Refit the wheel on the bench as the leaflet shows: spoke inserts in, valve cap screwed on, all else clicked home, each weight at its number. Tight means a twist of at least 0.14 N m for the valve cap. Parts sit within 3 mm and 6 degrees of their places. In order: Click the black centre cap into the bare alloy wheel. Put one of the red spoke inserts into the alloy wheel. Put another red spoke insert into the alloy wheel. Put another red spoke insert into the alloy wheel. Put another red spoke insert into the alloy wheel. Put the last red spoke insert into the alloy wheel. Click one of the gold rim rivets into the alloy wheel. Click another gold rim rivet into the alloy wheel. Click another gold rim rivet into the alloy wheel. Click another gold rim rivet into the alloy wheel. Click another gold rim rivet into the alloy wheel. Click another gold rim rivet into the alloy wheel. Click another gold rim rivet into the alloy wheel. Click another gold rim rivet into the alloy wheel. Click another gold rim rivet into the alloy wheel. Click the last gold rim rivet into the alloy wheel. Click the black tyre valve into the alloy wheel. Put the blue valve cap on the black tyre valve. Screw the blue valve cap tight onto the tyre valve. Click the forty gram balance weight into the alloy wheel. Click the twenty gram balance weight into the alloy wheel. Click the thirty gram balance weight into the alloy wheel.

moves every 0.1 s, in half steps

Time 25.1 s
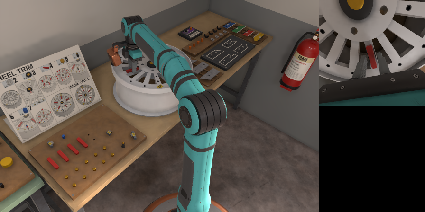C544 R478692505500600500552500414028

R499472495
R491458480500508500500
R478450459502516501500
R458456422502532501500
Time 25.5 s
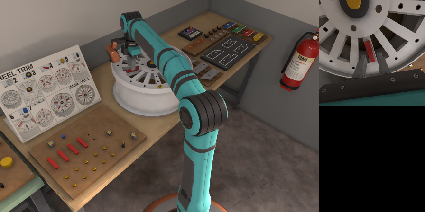C544 R476686503500600500548500412028

R442470390500544500500
R430488370500554500500
R427502364500556500500
R427516361499558502500
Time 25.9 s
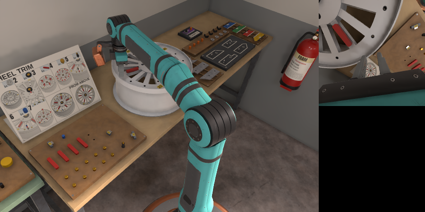C544 R465683482500600501520501402028

R426526363500556502500
R427532363498556502500
R427540364498556502500
R427548366498556502500
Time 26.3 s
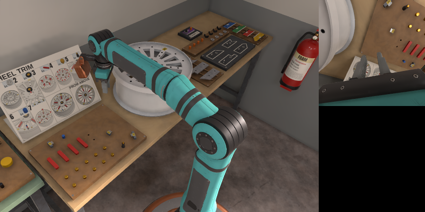C544 R451689458500600501485501401028

R429556369500554502500
R432564375500552502500
R436574378498550501500
R441586388498546501500
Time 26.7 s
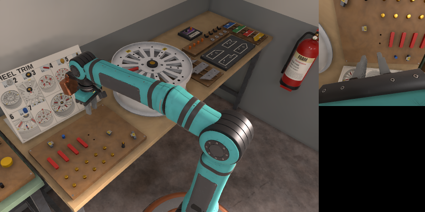C544 R439700435501600501453501412028

R446594402498542501500
R461596425499532503500
R473590448500522503500
R486574470498512501500
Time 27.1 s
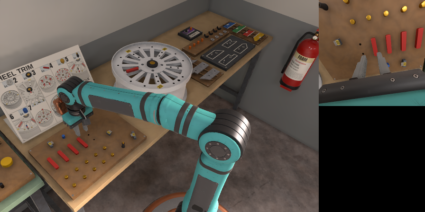C544 R431717421501600501435501424028

R493556485498506501500
R498532494
hold
hold
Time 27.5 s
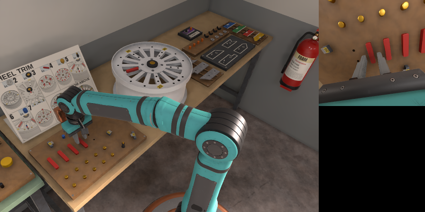C544 R430725419500600500433500425028

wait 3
R503498500
hold
R504498502
hold
